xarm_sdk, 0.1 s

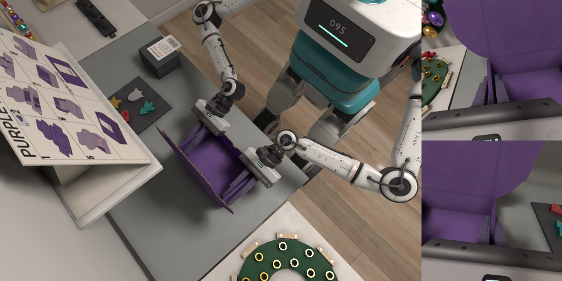R 598 -117 829, 79 0 -61, 0 -100 0, 9. L 598 106 830, 84 -1 -54, -1 -100 0, 18. Base. Camera 786 244 1767, -26 -32 -91, -76 64 0
right.set_servo_cartesian([598.3, -117.5, 828.8, -179.9, -52.2, 0.1])
right.set_gripper_position(62)
left.set_servo_cartesian([598.4, 105.9, 829.9, 179.6, -57.3, 0.0])
left.set_gripper_position(117)
base.move(0.0, 0.0, 0.0)

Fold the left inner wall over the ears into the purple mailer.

right.set_servo_cartesian([600.5, -114.8, 826.9, -179.2, -52.1, 0.1])
right.set_gripper_position(58)
left.set_servo_cartesian([597.7, 105.9, 815.3, 179.6, -58.4, -0.4])
left.set_gripper_position(290)
